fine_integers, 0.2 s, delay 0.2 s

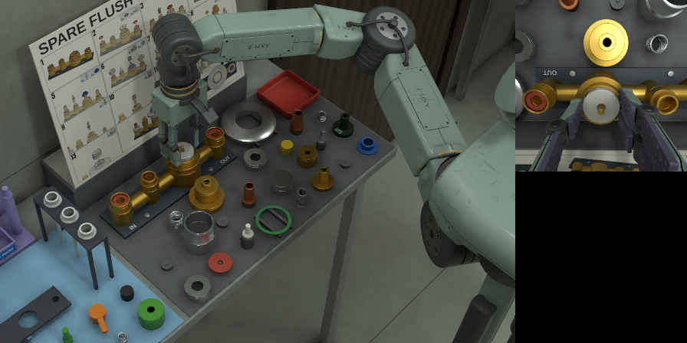R 719 157 91, 0 0 -100, -2 100 0, 41. Camera -95 815 1246, 45 -47 -76, -70 -72 4
71853,15703,9099,374,-31410,15,4146

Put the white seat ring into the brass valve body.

71836,15691,9092,439,-31407,17,5645
